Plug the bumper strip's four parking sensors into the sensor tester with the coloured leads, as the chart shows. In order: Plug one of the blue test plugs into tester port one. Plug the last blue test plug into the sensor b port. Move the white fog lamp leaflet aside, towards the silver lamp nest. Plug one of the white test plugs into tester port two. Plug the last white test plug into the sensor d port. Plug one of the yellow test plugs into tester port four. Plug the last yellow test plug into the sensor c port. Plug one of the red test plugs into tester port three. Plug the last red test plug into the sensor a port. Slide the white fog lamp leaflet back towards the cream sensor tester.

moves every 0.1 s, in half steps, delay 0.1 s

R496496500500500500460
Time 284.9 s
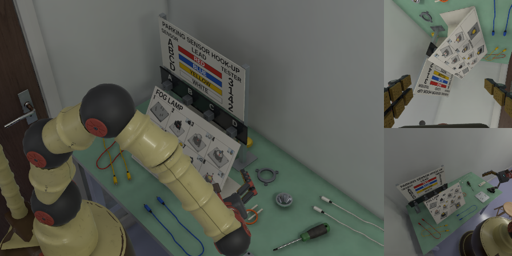C544 R508791489494541591408534479132e449682449

R489502507496496494460
R479510518491488485460
R463518533484476475500
R453526545480466466500
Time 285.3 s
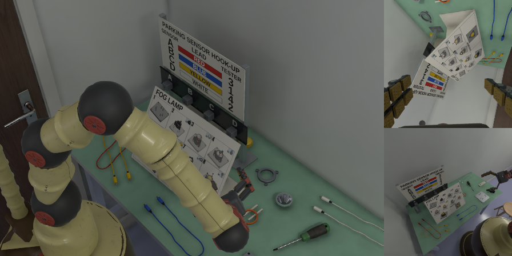C544 R505794492491547588415541469130e447681453

R446530548479460462460
R444532546477456460460
R445532540479454460460
R447532538481454460460
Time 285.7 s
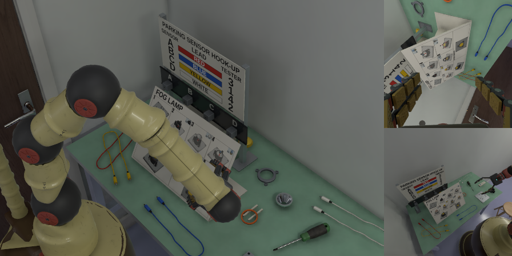C544 R494801503481564574444555438097e440677462

R449530534483452461460
R449528532485450463460
R450528528487448465460
R454528527489448465460
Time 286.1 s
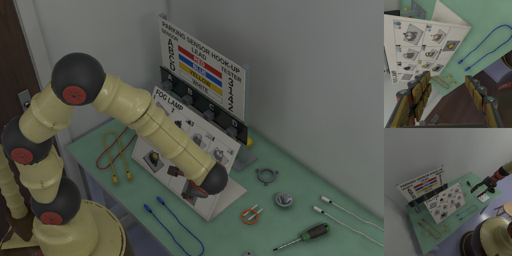C544 R483808510477578558486556419060e432675468

R456528525491448465466
R456528525490446467500
R458528523492446469500
R460526521494444469500
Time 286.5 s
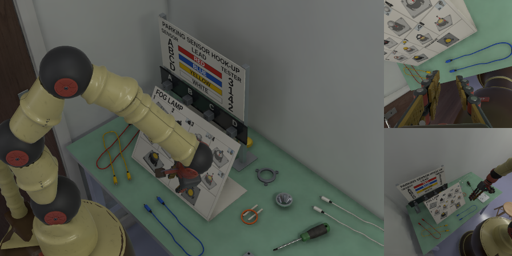C544 R475815515477587543532548418026e425675473

R460526521494444471500
R462526521494444471500
R462528519496442472500
R466526520498442474500
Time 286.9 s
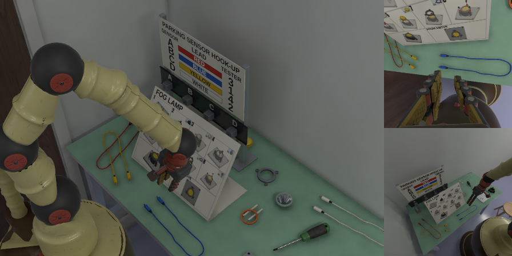C544 R468821520480593531567536435026e421675475

R466524520498442476500
R466524520498442476500
R468526520500440476500
R468526520500440478500
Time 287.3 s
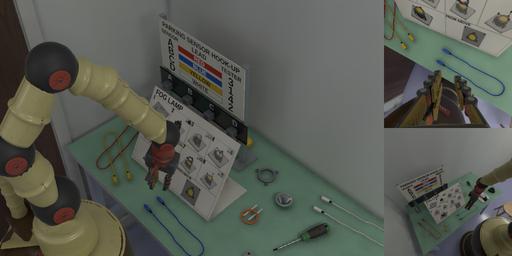C544 R460828525488597520595517476026e417676478

R470524522500440478500
R468524522500440478500
R468524522502440480500
R468524522502440480500
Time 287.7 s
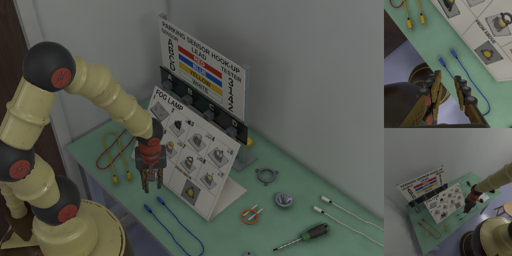C544 R453834530495599515598502520026e415678481

R470538522499442484500
R470562522499444488500
R477586516496456496500
R485600507494474504500
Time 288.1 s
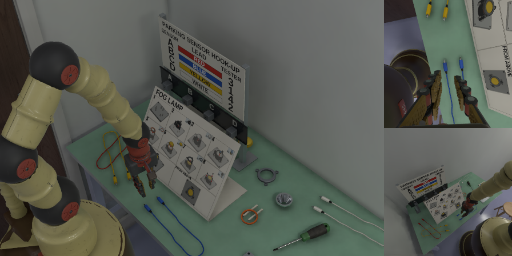C544 R448844535499599513584494553026e417682487

R494590500495488508500
R496566496497496508500
R498534496
hold
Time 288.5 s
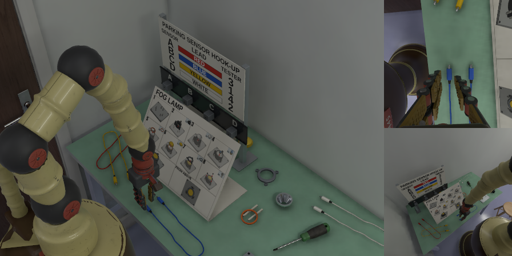C544 R447862536494599508579500561026e427696501

R500498496
hold
hold
hold
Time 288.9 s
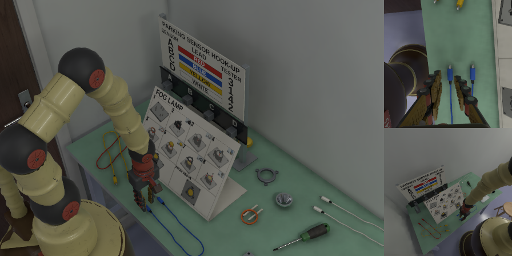C544 R447862536494599509579500561026e427696500

hold
R500496496
hold
hold
R500496498
